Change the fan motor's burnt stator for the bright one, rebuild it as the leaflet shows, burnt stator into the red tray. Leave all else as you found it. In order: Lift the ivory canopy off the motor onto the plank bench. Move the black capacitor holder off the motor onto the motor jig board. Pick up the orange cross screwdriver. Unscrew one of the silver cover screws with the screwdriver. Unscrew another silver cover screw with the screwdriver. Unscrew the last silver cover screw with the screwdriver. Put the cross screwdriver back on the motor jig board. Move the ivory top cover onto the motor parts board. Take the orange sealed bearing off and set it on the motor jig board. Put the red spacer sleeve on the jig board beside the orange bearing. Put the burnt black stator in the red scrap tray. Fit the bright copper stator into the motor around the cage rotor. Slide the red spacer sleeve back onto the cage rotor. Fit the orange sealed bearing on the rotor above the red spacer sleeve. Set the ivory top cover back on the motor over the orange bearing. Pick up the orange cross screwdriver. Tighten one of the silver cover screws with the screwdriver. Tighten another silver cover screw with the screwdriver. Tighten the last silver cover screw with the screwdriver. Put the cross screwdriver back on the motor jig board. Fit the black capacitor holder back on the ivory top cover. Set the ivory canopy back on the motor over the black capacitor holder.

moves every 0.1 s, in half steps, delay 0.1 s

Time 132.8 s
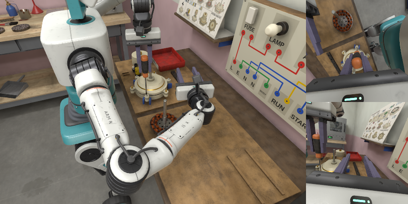C542 R534612419494506600600499506054e485597299 L491615423500600500400500491029e479550497

L502500499500606500500e512526497
L498500501499606498500
L498500499499606498500
L502500499500606500500
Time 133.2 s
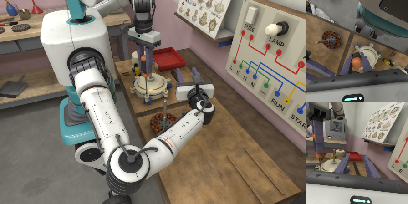C542 R534613419494506600600499506054e485598300 L492615422500600500431500573029e482556497

L502500499500606500500e508522493
L501500498500606500500e503510497
L498498499499606498500e498494499
L498498501499600498500
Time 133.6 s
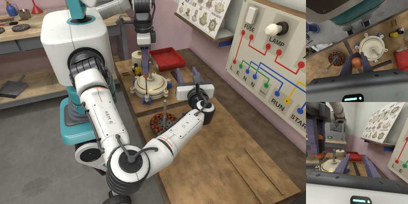C542 R534613419494506600600499506054e485598299 L492615422500600500505500600029e483561496

L500500500500562500500e502504499
hold
L500500500500504500500
hold
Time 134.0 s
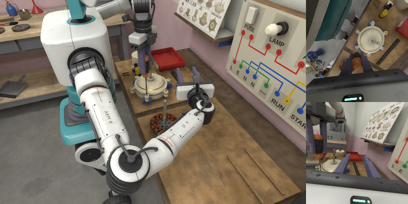C542 R534612419494506600600499506054e485597299 L492615422500600500550500586029e483561496

hold
L500506500
L500512500500492500500
L500510500500454500500
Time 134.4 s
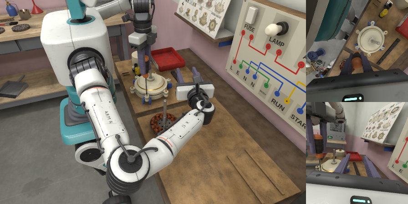C542 R534612419494506600600499506054e485598300 L492615422500600500551500586029e484562496

L499504498502414499500
L502504499502396501500e492474500
L499504502500394500500
L501504502500394500500
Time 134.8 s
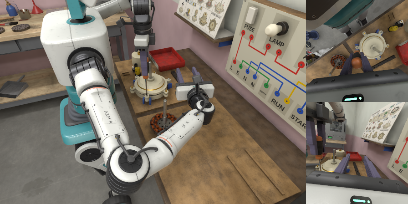C542 R534612419494506600600499506054e485598300 L492616422500600500500500600029e483559496

L499504502500392500500e488472501
L501504502501392502500
L499504502500392500500e487468498
L498504499502392499500
